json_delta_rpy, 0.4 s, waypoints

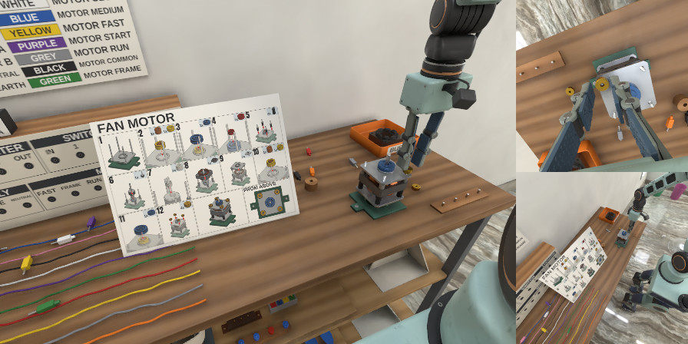R 376 -225 147, 0 0 -100, 7 100 0, 26. Base. Camera 16 244 489, 77 -24 -59, -33 -94 -6

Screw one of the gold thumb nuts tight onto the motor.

{"arm": {"position": {"x": -0.2, "y": 0.4, "z": -5.7}, "rotation": {"roll": 0.0, "pitch": 0.1, "yaw": 55.3}}}
